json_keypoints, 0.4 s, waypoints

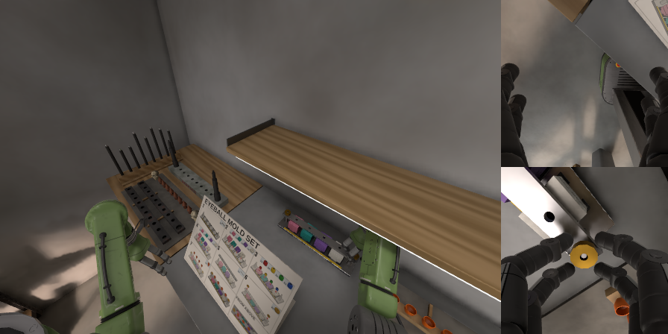R 486 -364 86, 0 0 -100, 19 -98 0, 21, tips 18 -18 147, 18 18 147, -18 18 146, -18 -19 147. L 370 379 136, 0 0 -100, 0 -100 0, 126, tips 18 74 147, 18 -74 147, -18 -74 147, -18 74 147. Base. Camera 120 6 745, 80 6 -59, 7 -100 0
{"right": {"points": [486.5, -364.2, 205.6, 482.4, -344.3, 85.6, 490.3, -384.3, 85.6], "thumb": [18.2, -18.3, 146.5], "index": [18.4, 18.5, 146.7], "middle": [-18.4, 18.0, 146.1], "ring": [-18.4, -19.0, 146.6]}, "left": {"points": [369.7, 379.4, 256.5, 369.7, 306.3, 136.5, 369.6, 452.4, 136.5], "thumb": [18.4, 74.0, 146.6], "index": [18.4, -74.1, 146.5], "middle": [-18.4, -74.1, 146.5], "ring": [-18.4, 74.1, 146.5]}, "base": [0.0, 0.0, 0.000]}

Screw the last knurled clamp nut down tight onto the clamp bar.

{"right": {"points": [486.2, -363.7, 205.4, 469.9, -351.2, 85.4, 501.9, -376.5, 85.4], "thumb": [18.0, -18.1, 146.8], "index": [18.4, 18.2, 146.9], "middle": [-18.4, 18.1, 146.9], "ring": [-18.4, -18.8, 146.9]}, "left": {"points": [369.3, 378.9, 256.9, 369.4, 305.8, 136.9, 369.3, 451.9, 136.8]}, "base": [-0.1, 0.4, 0.000]}
